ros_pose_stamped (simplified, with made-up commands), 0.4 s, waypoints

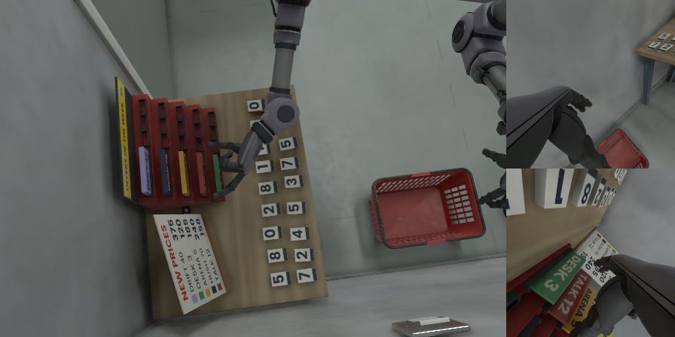R 371 -398 106, 23 -96 -17, 97 24 -7, 96, tips 15 -6 124, 28 128 112, 5 129 120, -11 33 67, -26 32 63. L 334 257 187, -17 -8 -98, -98 -10 18, 96, tips 15 12 123, 26 -105 124, 5 -106 125, -16 -106 122, -40 -102 103. Base. Camera 590 -262 1101, -22 -3 -98, -13 99 0
right_pose: {position: {x: 0.3708, y: -0.3979, z: 0.1059}, orientation: {x: 0.452, y: 0.616, z: -0.420, w: 0.490}}
right_gripper: {position: 0.0960}
right_thumb: {thumb_x: 0.0152, thumb_y: -0.0061, thumb_z: 0.1244}
right_index: {index_x: 0.0284, index_y: 0.1276, index_z: 0.1123}
right_middle: {middle_x: 0.0050, middle_y: 0.1290, middle_z: 0.1195}
right_ring: {ring_x: -0.0106, ring_y: 0.0327, ring_z: 0.0673}
right_little: {little_x: -0.0257, little_y: 0.0315, little_z: 0.0627}
left_pose: {position: {x: 0.3341, y: 0.2570, z: 0.1867}, orientation: {x: 0.741, y: -0.664, z: -0.036, w: 0.088}}
left_gripper: {position: 0.0960}
left_thumb: {thumb_x: 0.0150, thumb_y: 0.0120, thumb_z: 0.1231}
left_index: {index_x: 0.0259, index_y: -0.1054, index_z: 0.1244}
left_middle: {middle_x: 0.0050, middle_y: -0.1062, middle_z: 0.1253}
left_ring: {ring_x: -0.0161, ring_y: -0.1063, ring_z: 0.1217}
left_little: {little_x: -0.0397, little_y: -0.1020, little_z: 0.1032}
base: {forward: 0.0000, left: 0.0000, turn_left: 0.000}

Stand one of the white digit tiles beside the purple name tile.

right_pose: {position: {x: 0.3710, y: -0.3981, z: 0.1059}, orientation: {x: 0.451, y: 0.616, z: -0.420, w: 0.490}}
right_gripper: {position: 0.0843}
right_thumb: {thumb_x: 0.0152, thumb_y: -0.0109, thumb_z: 0.1239}
right_index: {index_x: 0.0263, index_y: 0.1102, index_z: 0.1226}
right_middle: {middle_x: 0.0050, middle_y: 0.0577, middle_z: 0.1043}
right_ring: {ring_x: -0.0106, ring_y: 0.0362, ring_z: 0.0668}
right_little: {little_x: -0.0262, little_y: 0.0335, little_z: 0.0617}
left_pose: {position: {x: 0.3341, y: 0.2571, z: 0.1867}, orientation: {x: 0.741, y: -0.664, z: -0.036, w: 0.088}}
